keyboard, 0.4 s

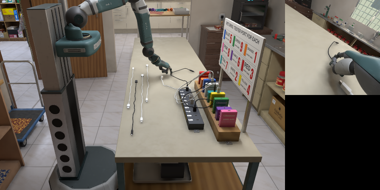R 136 633 1556, -3 97 25, 99 0 12, 0, tips 33 78 95, 28 110 121, 5 40 64. Base. Camera 639, -1 45 89, 100 1 0

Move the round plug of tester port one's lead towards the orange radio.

> a27 w41 q5
